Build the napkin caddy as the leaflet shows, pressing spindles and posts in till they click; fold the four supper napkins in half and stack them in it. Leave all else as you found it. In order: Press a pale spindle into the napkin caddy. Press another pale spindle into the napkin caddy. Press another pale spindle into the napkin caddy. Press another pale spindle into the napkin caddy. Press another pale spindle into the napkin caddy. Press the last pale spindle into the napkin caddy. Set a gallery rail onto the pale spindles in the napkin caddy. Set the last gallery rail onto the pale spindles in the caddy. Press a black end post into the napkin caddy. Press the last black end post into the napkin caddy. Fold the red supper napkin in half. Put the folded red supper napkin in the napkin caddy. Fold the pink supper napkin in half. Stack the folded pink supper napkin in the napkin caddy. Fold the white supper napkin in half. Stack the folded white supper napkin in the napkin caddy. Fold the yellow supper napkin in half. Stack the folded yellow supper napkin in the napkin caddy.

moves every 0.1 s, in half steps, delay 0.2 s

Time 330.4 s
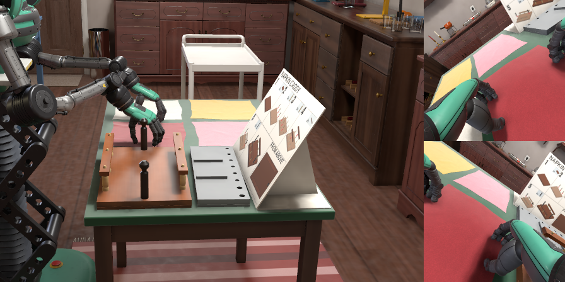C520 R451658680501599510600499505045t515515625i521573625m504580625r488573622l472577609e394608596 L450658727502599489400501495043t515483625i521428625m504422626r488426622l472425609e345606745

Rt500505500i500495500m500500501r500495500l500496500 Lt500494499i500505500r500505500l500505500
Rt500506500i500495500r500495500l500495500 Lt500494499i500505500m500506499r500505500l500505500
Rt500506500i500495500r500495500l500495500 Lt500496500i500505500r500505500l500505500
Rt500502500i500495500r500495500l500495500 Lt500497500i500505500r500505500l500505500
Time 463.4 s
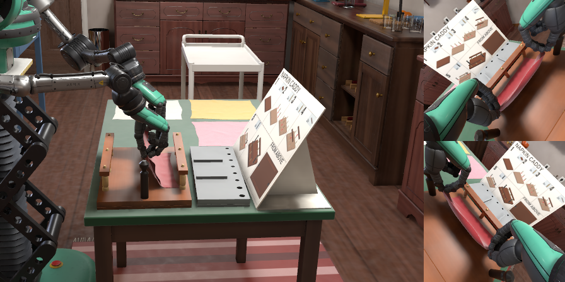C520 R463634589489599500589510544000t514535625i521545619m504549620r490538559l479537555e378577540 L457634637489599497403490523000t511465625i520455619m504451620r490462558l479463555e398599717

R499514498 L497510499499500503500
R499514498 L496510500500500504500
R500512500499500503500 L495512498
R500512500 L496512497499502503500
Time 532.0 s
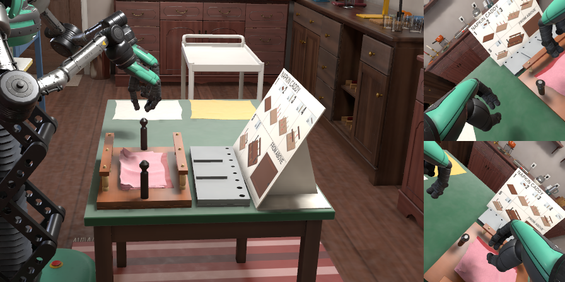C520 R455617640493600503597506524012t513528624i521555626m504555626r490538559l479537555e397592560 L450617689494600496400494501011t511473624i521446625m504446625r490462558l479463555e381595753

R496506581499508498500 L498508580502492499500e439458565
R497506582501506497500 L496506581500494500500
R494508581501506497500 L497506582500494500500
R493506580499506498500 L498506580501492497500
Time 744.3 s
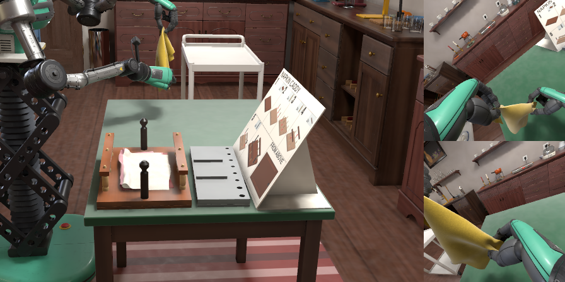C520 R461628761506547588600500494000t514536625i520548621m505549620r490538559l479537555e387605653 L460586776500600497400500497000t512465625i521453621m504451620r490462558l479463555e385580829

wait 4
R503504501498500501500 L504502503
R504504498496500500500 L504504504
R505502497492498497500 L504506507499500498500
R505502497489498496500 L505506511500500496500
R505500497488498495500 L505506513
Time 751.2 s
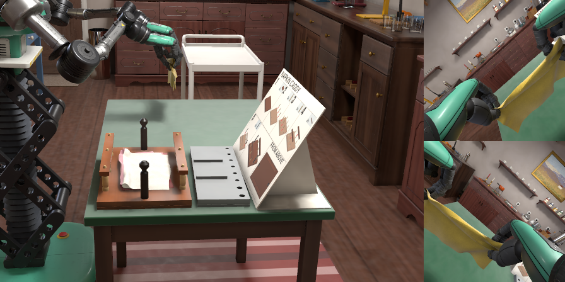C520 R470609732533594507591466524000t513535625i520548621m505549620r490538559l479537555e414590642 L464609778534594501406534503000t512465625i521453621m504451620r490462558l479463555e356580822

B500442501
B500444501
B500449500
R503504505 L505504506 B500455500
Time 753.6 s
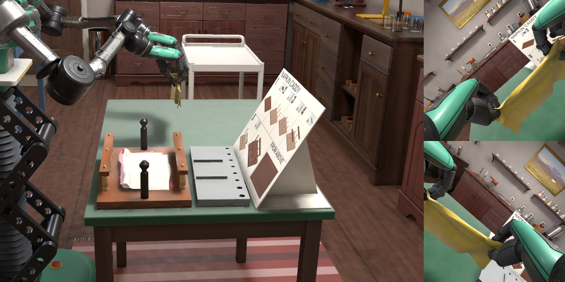C520 R477609681533594507591466524000t513535625i520548621m505549620r490538559l479537555e421590591 L471609727533594500406533504000t512465625i521453621m504451620r490462558l479463555e364581772

R531510464496498506500 L529508465501504511500
R531510464496496506500 L530508462501504511500
R533510463498496505500 L528508461500506509500
R530510462498496505500 L528508461500506509500
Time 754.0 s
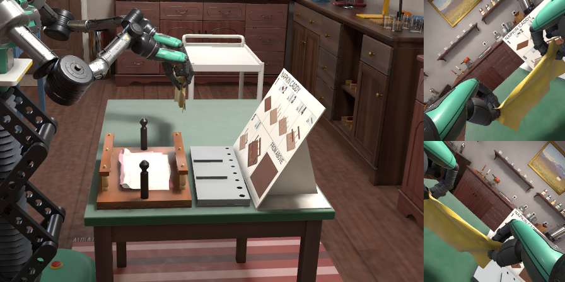C520 R482611674529596506592471527000t513535625i520548621m505549620r490538559l479537555e421588585 L476610719526597500404526508000t512465625i521453621m504451620r490462558l479463555e374585766

R530510462496496506500 L527506460500506509500
R527510460e493484456 L524506459500504509500
R522508460497498504500 L522506460501504506500
R519508457 L519506457501504506500
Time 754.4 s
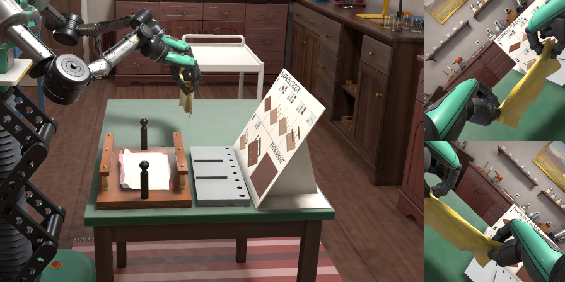C520 R487612666525597505592475530000t513535625i520548621m505549620r490538559l479537555e421587580 L480611712520598499403520512000t512465625i521453621m504451620r490462558l479463555e381587761

R518508455499498503500 L515506454
R515506454499498503500 L514506453500502504500
R510506454499498503500 L512506453
R510508454499498503500 L512506453499502503500
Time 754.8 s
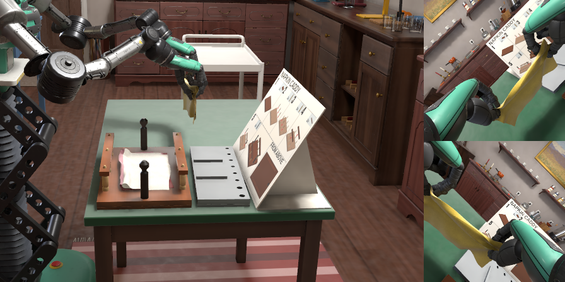C520 R491613655523597504592477531000t513535625i520548621m505549620r490538559l479537555e419583572 L483612701515599499402515514000t512465625i521453621m504451620r490462558l479463555e390589753

R512508453 L511506452499502503500
R512506453 L511504452502502504500
R512506453499498503500 L510506454502502504500
R511506452 L510506453499504503500
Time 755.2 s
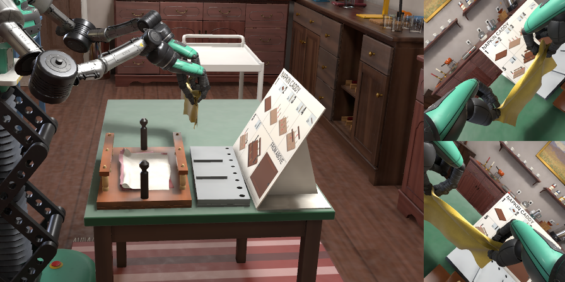C520 R492614645522597504592478532000t513535625i520548621m505549620r490538559l479537555e416581564 L484612690513599499402513516000t512465625i521453621m504451620r490462558l479463555e395590746

R511508452 L511506452499502503500
R512506453499500503500 L511504452500502504500
R512506453 L511506452
R512506453499498503500e471468447 L511506452499502503500
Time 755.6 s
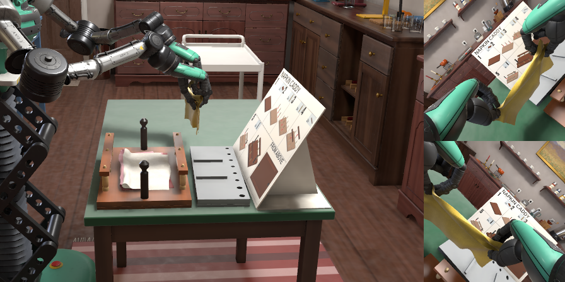C520 R494614635521598503592479533000t513535625i520548621m505549620r490538559l479537555e413578558 L486612680510599499402510517000t512465625i521453621m504451620r490462558l479463555e400591739

R511508452e469466448 L511506452499502503500e512498483
R513506451e467468452 L511506452502502504500
R513506451 L511504452501502502500
R511508452499500503500 L511506452499502503500
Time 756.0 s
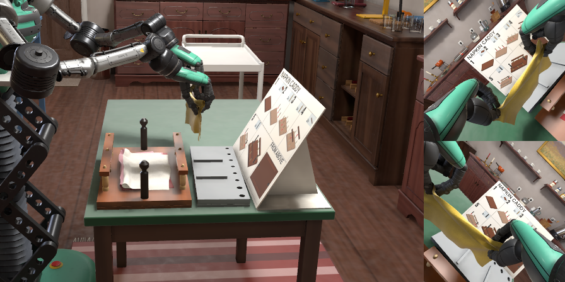C520 R495615625519598503592481535000t513535625i520548621m505549620r490538559l479537555e410574552 L487613670508600499402508519000t512465625i521453621m504451620r490462558l479463555e404589732

R511506452 L511506452499502503500
R513506451498498501500 L511506452500504504500
R513508451 L511506452
R514510453 L511506452499502503500
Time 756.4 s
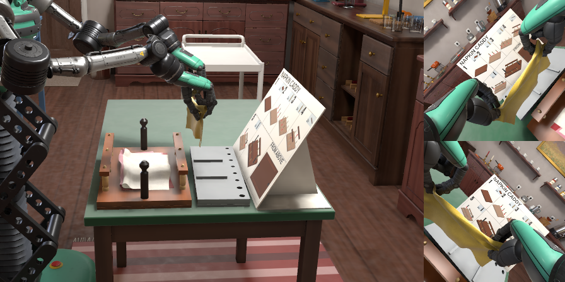C520 R496615616519598503592482535000t513535625i520548621m505549620r490538559l479537555e408572549 L488613661506600499402506520000t512465625i521453621m504451620r490462558l479463555e407589725

R514512453499500503500 L510508453499502503500
R512518453 L510510454
R512522453500498500500 L510512454500502500500
R511528456500498500500 L510512457
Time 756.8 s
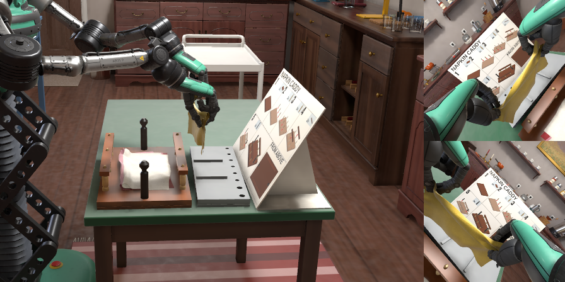C520 R498617605518598502592483536000t513535625i520548621m505549620r490538559l479537555e405569545 L489614650503600499402503522000t512465625i521453621m504451620r490462558l479463555e410587717

R510528461 L510512461500502500500
R509526469 L509512469500502500500e501500493
R510520475500500500500 L508510476500502500500e504498503
R508514485 L506508486e500502509
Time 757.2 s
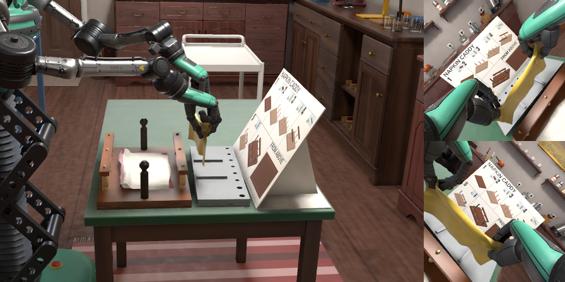C520 R499622597517598502591483537000t513535625i520548621m505549620r490538559l479537555e403567543 L490616641503600499403503523000t512465625i521453621m504451620r490462558l479463555e412585710

hold
hold
hold
hold
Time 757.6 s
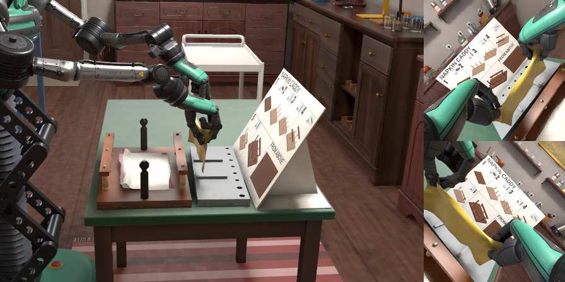C520 R499624594517598502591483538000t514535625i520548621m505549620r490538559l479537555e402567542 L490617638503600499403503523000t512465625i521453621m504451620r490462558l479463555e413583708

hold
R507504496
R509502495 L507504496
hold
hold
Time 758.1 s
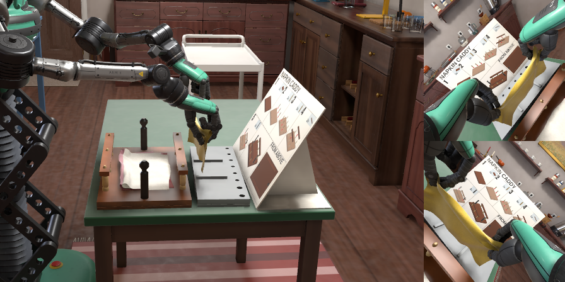C520 R499624594517598502591483537000t514535625i520548621m505549620r490538559l479537555e402567542 L490617638503600499403503523000t512465625i521453621m504451620r490462558l479463555e413583708

R507504496
hold
hold
hold
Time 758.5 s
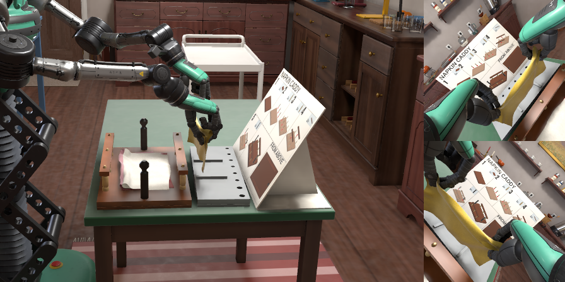C520 R499624593517598502591483537000t514535625i520548621m505549620r490538559l479537555e402567543 L491617638503600499403503523000t512465625i521453621m504451620r490462558l479463555e413583708

hold
R505506497 L504506498
R503510496 L502510499e497504521
R498512496 L499512498e499502525
R496514496 L497512499e497504524
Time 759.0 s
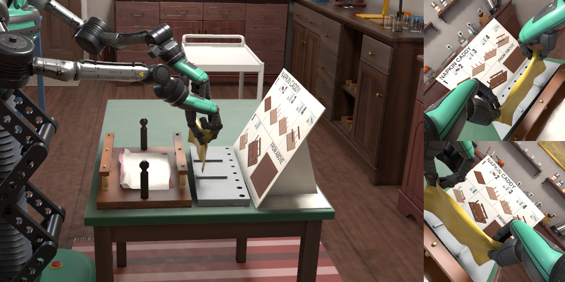C520 R499624593517598502591483537000t514535625i520548621m505549620r490538559l479537555e402567543 L490617638503600499403503523000t512465625i521453621m504451620r490462558l479463555e413583708

R494518496 L495516498e493512522
R494518496500498500500 L495516498
R494520496 L495518498
R493518495 L495516498
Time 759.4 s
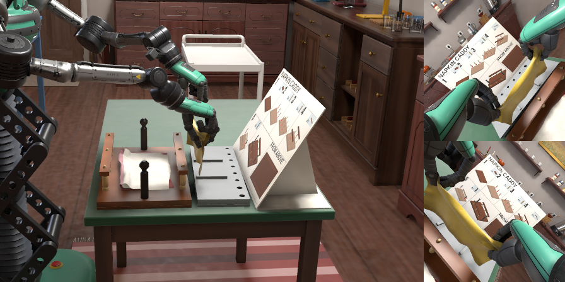C520 R497626593517598502591483537000t514535625i520548621m505549620r490538559l479537555e401567542 L489619638503600499403504524000t512465625i521452621m504451620r490462558l479463555e414583710

R493518495 L493516499
R493516495 L492516497
R493514495 L490516498
R491510496 L488514499
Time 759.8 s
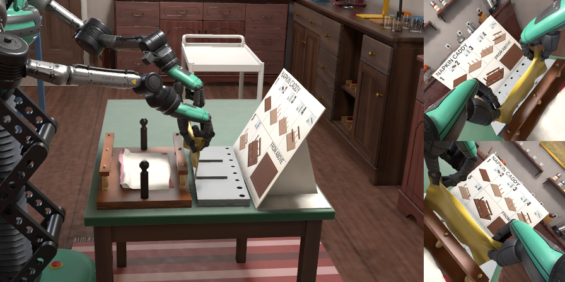C520 R494630593517598502591483538000t514535625i520548621m505549620r490538559l479537555e399567541 L486622638503600498403504524000t512465625i521452621m504451620r490462558l479463555e412585712

R491508496499500498500 L487510497
R490508494 L487510497
R490506494499502498500 L487510497
R490506494 L486510498501500502500
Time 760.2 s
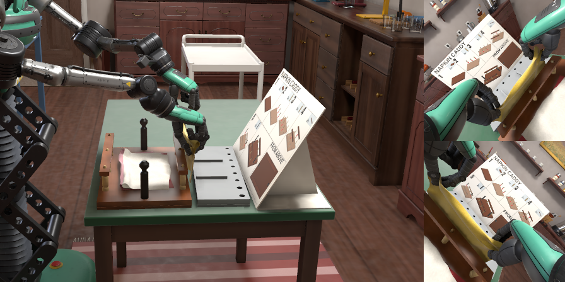C520 R491631593518598502591483539000t514535625i520548621m505549620r490538559l479537555e397566539 L483624637503600499403504523000t512465625i521452621m504451620r490462558l479463555e411587713

R490506494499500498500 L485510497
R490506494499500498500 L486510498
R490506494 L485510497
R492506493499502498500 L485510497
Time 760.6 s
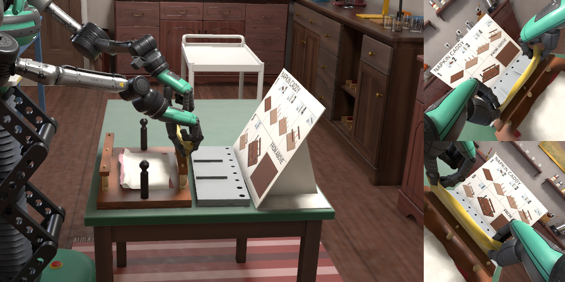C520 R487632592519598501591482538000t514535625i520548621m505549620r490538559l479537555e394565538 L479625637503600499403503523000t512465625i521452621m504451620r490462558l479463555e409589714

R491506496 L487510496
R491506496499500498500 L487510497
R493506495498500496500 L486512498
R496506496 L483512497
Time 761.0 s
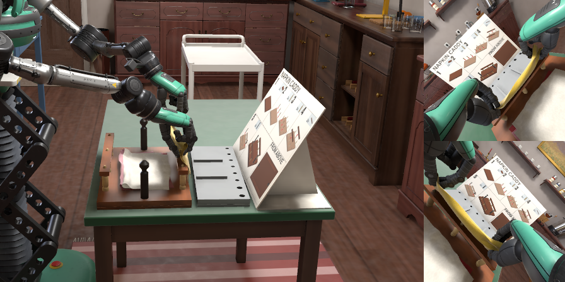C520 R483633592521598501590480538000t514535625i520548621m505549620r490538559l479537555e391563536 L474626636503600499403503523000t512465625i521452621m504451620r490462558l479463555e407591715

R496508496499502498500 L485512497
R495510494499502498500 L485514497
R495510494498500496500 L485516497
R496510496 L485514497
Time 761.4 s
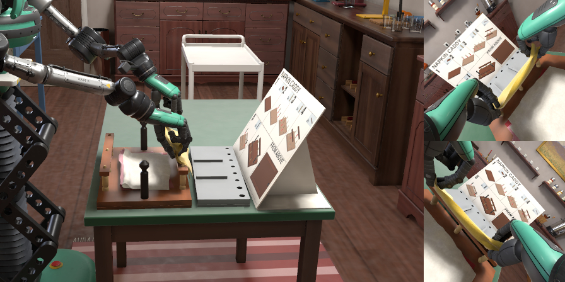C520 R481633591523597500590479538000t514535625i520548621m505549620r490538559l479537555e390562535 L470628636503600499403503523000t512465625i521452621m504451620r490462558l479463555e405592716

R496510497499500498500 L486514498
R496510497499502498500 L486516498e489508514
R496510497499502498500 L486516498
R496512496 L485516497
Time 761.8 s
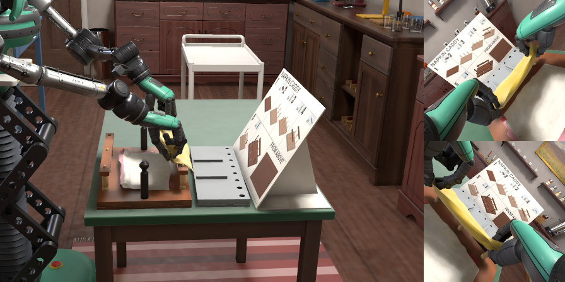C520 R477635591525597500589477538000t514535625i520548621m505549620r490538559l479537555e388561534 L466631636503600499403503523000t512465625i521452621m504451620r490462558l479463555e403594717

R496510496499500498500 L485516497
R496510497 L487516497
R496512497 L487518497
R496512497 L486518498
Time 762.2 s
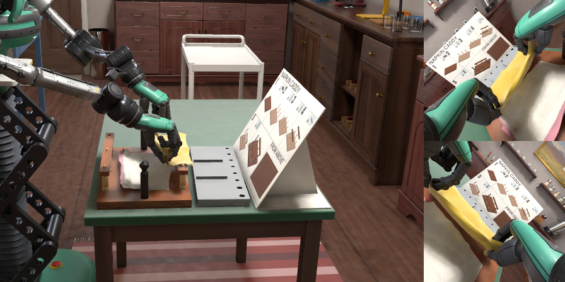C520 R474636590527596499589476538000t514535625i520548621m505549620r490538559l479537555e386560533 L462633635503600499403503523000t512465625i521452621m504451620r490462558l479463555e401596718

R496512497500500500500 L486518498
R496512497 L487518497
R497512499 L490518498
R497514499500502500500 L490518498
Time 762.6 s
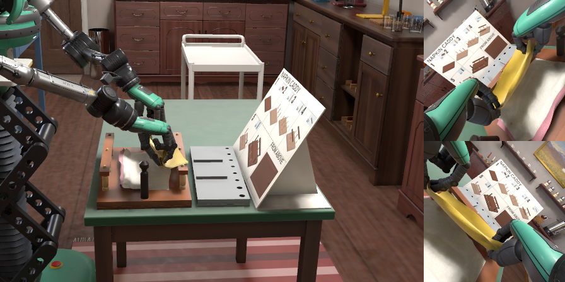C520 R472638590527596499589475538000t514535625i520548621m505549620r490538559l479537555e385559533 L459636635503600499403503523000t512465625i521452621m504451620r490462558l479463555e400597719

R497514499 L487518497
R496514497 L487518497
R497514499 L490516498
R497514499 L492516497
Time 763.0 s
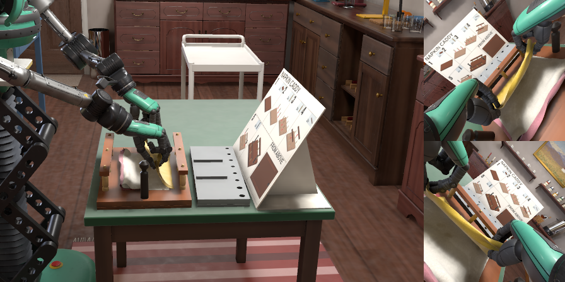C520 R468640590527596500589475538000t514535625i520548621m505549620r490538559l479537555e384559532 L455639634503600499403503523000t512465625i521452621m504451620r490462558l479463555e398599719

R502512499 L495514498
R504510500 L497510499
hold
hold
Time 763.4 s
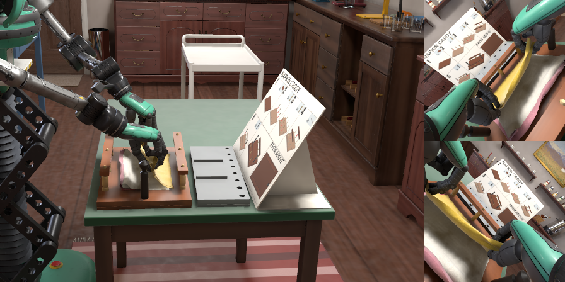C520 R466642589527596500589475538000t514535625i520548621m505549620r490538559l479537555e383558532 L453641634503600499403503523000t512465625i521452621m504451620r490462558l479463555e396600719

R509504500
hold
hold
hold
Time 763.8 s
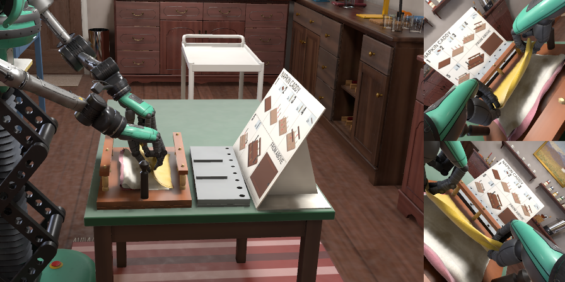C520 R466642589527596500589475538000t514535625i520548621m505549620r490538559l479537555e383558532 L453641634503600499403503523000t512465625i521452621m504451620r490462558l479463555e396600719

L502506499
R507506501 L500508500
R505508502 L497510499
R503510501498500501500 L496512500
R503510501 L495512498
R503510501 L495512498
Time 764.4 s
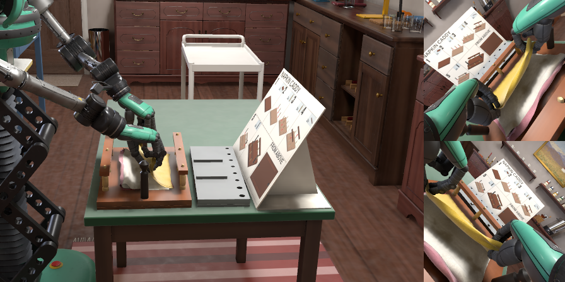C520 R465643589527596500589475538000t514535625i520548621m505549620r490538559l479537555e383558532 L452642634503600499403503523000t512465625i521452621m504451620r490462558l479463555e396600720

R503510501 L495514498
R501510502 L496514500
R501510502 L496512500502502499500
R501512502 L496512500
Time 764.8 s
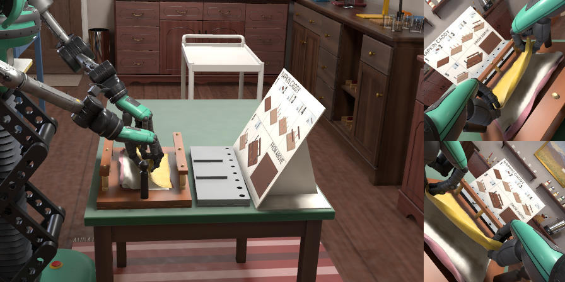C520 R463644589527596500589475538000t514535625i520548621m505549620r490538559l479537555e382558532 L450644634503600499403503523000t512465625i521452621m504451620r490462558l479463555e395601720

R503512501 L496514500
R503510501 L497514499
R503510501 L499512498
R504508500 L499510498
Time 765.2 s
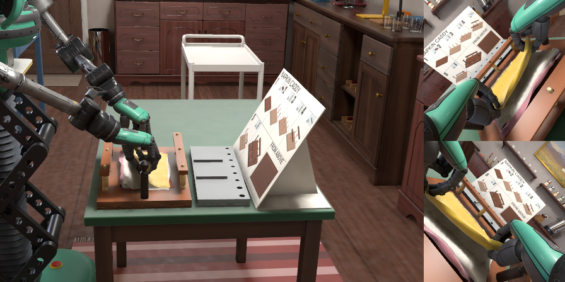C520 R462646589527596500589475538000t514535625i520548621m505549620r490538559l479537555e382558532 L449646634503600499403503524000t512465625i521452621m504451620r490462558l479463555e394601720

R506508499
R507506501
hold
hold
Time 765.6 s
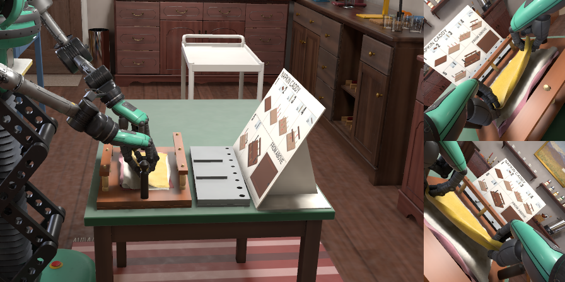C520 R461646589527596500589475538000t514535625i520548621m505549620r490538559l479537555e382558532 L448647634503600499403503524000t512465625i521452621m504451620r490462558l479463555e393602720

hold
hold
hold
R508504503 L500504500
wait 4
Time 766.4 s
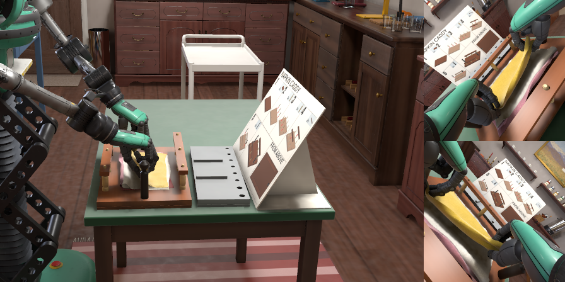C520 R460646589527596500589475538000t514535625i520548621m505549620r490538559l479537555e382558532 L448647634503600499403503524000t512465625i521452621m504451620r490462558l479463555e393602720

Rt499486500i500502502m500501502
hold
Rt499489499m500501501
hold
hold
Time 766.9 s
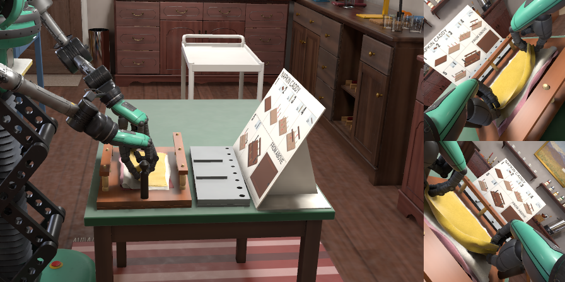C520 R460646589527596500589475538012t513523625i520550623m505550622r490538559l479537555e382558532 L448647634503600499403503524000t512465625i521453621m504451620r490462558l479463555e393602720

hold
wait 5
R508504503499500503500
R506504504498500505500
R505504502498502505500
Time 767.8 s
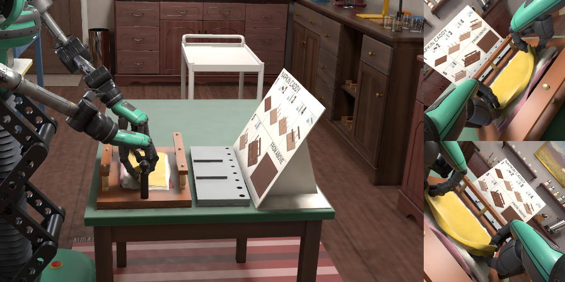C520 R460646589527596500589475538013t513522624i520550623m505550622r490538559l479537555e382558532 L448647634503600499403503524000t512465625i521453621m504451620r490462558l479463555e393602720

R503504501498502505500
R503504501499500507500
R504504503499500507500
R504504503499500507500
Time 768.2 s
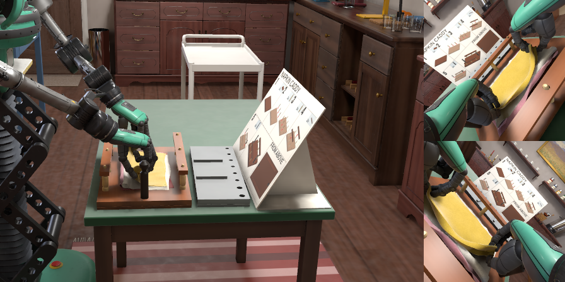C520 R459646589524597499590478538013t513522624i520550623m505550622r490538559l479537555e382557532 L448647634503600499403503524000t512465625i521453621m504451620r490462558l479463555e393602720

R504504503499502507500
R503502501499502507500
R504502500499500507500
R505502502499500507500
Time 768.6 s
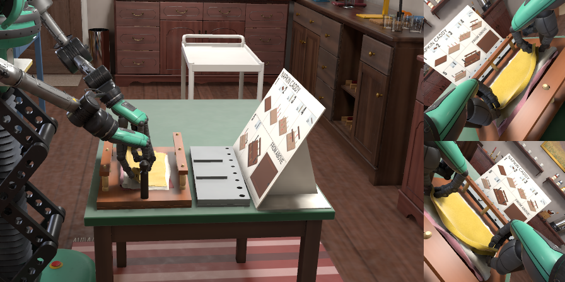C520 R458646589519598500591483538013t513522624i520550623m505550622r490538559l479537555e382556531 L448647634503600499403503524000t512465625i521453621m504451620r490462558l479463555e393602720

R505502502499502507500
R507502501499502507500
R509502500499500507500
hold
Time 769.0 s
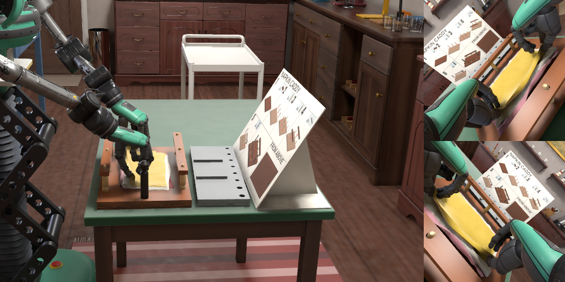C520 R456645589514599500592487538013t513522624i520550623m505550622r490538559l479537555e383554531 L448647634503600499403503524000t512465625i521453621m504451620r490462558l479463555e393602720

hold
L503502501
hold
hold
